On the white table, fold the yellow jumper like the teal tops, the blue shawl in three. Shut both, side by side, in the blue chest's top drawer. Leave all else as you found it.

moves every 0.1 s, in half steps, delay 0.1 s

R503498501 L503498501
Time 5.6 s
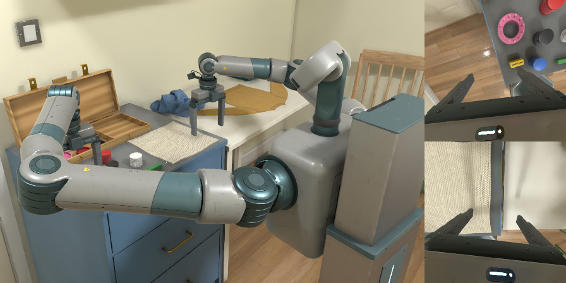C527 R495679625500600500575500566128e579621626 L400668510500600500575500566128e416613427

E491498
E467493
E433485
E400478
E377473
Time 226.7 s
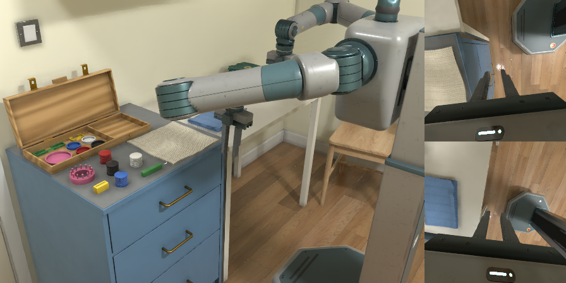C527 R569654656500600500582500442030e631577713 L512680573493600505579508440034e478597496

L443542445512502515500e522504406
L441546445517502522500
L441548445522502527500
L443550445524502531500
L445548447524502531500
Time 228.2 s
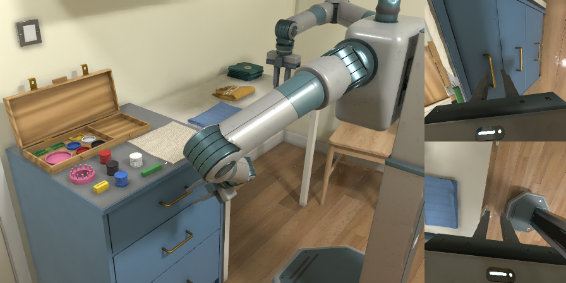C527 R569654655500600500582500442030e631577712 L481705549439563549549578461034e500611453

L496500502510500513500
L498498502
hold
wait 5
L502498502
hold
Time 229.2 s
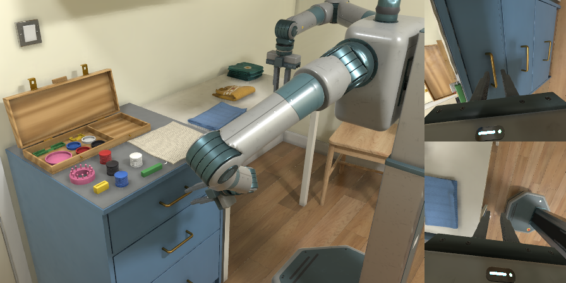C527 R569654655500600500582500442030e631577712 L480706550436557551545582464034e500613454

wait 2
L500498500
L496500502
L492500503500500500497
L491502505e493498509
L489502505e491496509
L489502505
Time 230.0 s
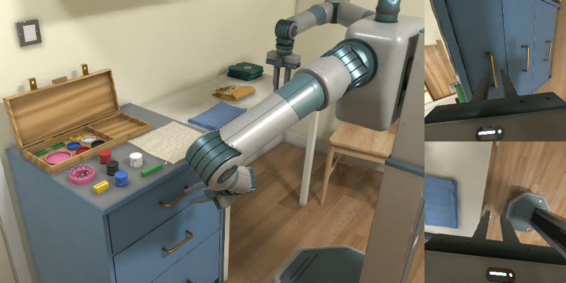C527 R569654655500600500582500442030e631577712 L479706550436557551545582464031e500613454

L490504503
L491502505
L491502505500500500497
L491502505
L491504505
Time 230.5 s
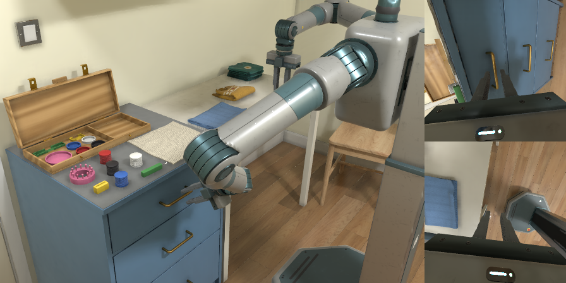C527 R569654655500600500582500442030e631577712 L476707552436557551545582464027e499613456

L491504507
L493504507
L493504507
L493504505
L491504507
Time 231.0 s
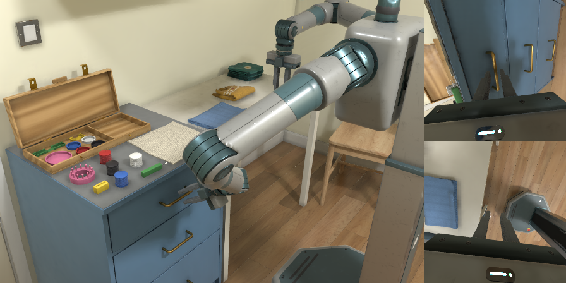C527 R569654655500600500582500442030e631577712 L474709553436557551545582464028e498614457

L493504507
L493504507
L493504507
L493504507
L493506507
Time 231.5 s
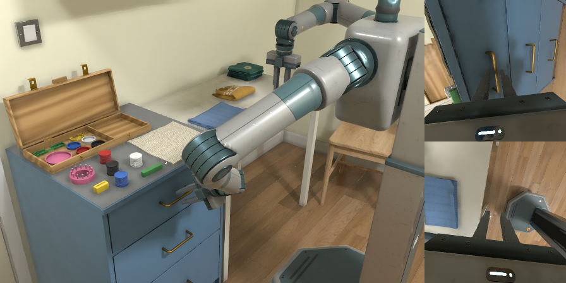C527 R569654655500600500582500442030e631577712 L472710555436557551545582464028e497615459

L493506507
L493506507
L493506507
L493506507
L493506507
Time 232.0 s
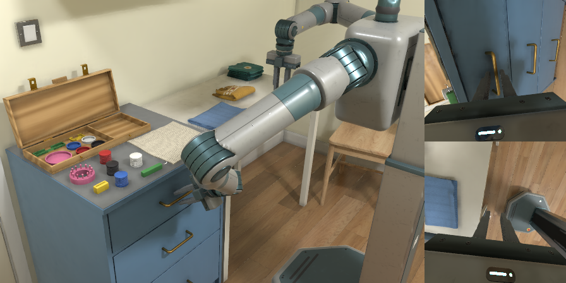C527 R569654655500600500582500442030e631577712 L469712556436557551545582464028e497617461

L495506507
L495506507
L497504504
L498502502
hold
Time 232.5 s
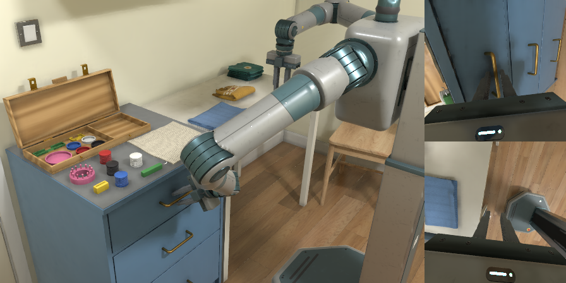C527 R569654655500600500582500442030e631577712 L468714558436557551545582464028e496618462

hold
L498500502500500500472
L498502502
L498502502498500500500
hold
hold
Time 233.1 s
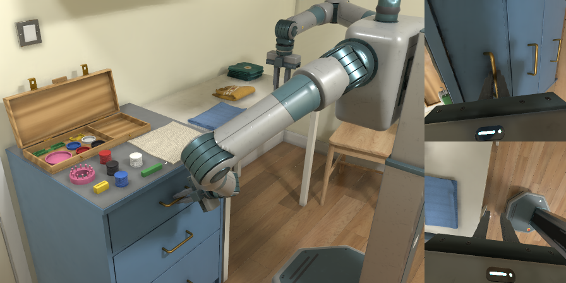C527 R569654655500600500582500442030e631577712 L468714557436557551545582464010e497618462

hold
L498498500500500502500
L502498498
L505498495
L511498493
L515498490
L517498488
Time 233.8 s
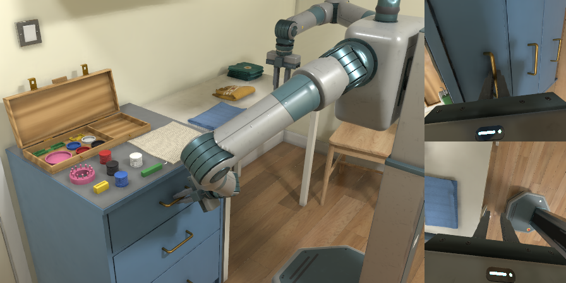C527 R569654656500600500581500442030e631577712 L468714557436557551545582464010e497618461

L515498490
L515498490
L515498490
L515498490
L515498490
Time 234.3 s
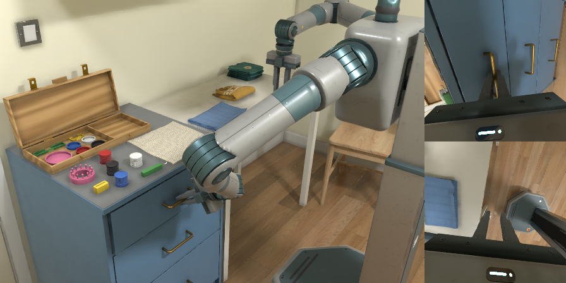C527 R569654656500600500582500442030e631577712 L471714555436557551544582464010e498618460

L515498490e498496500
L515498490
L513498490
L513498490
L513498490
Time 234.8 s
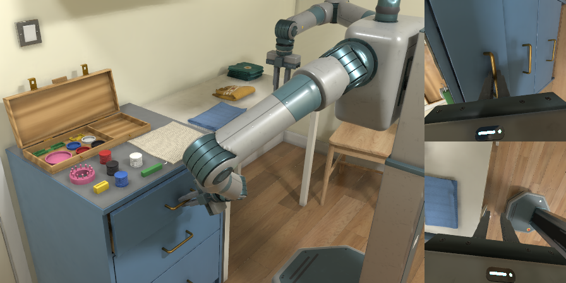C527 R569654656500600500582500442030e631577712 L473714553436557551544582464010e498618459

L511498493
hold
hold
hold
L504498498
L509498495
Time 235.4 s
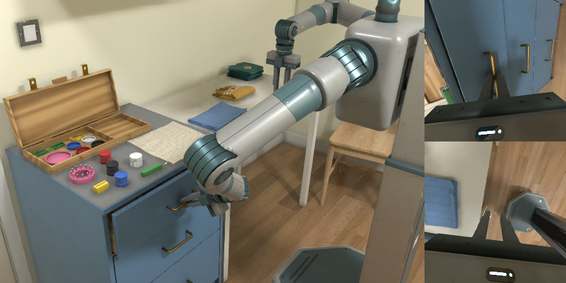C527 R569654656500600500582500442030e631577712 L475714552436557551544582464010e498617459

L517498488
L526498481
L531498476
L535498473
L535498473
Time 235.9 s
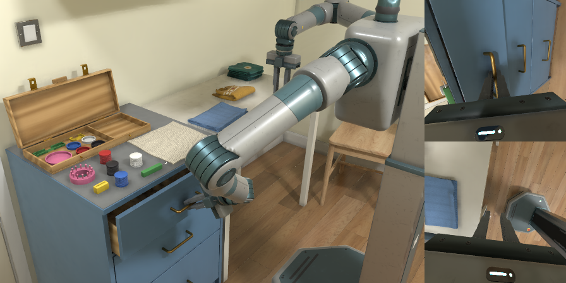C527 R569654655500600500582500442030e631577712 L480714548436557551544582464010e500617456

L535498473
L537498473
L537498473
L537498473
L537498473
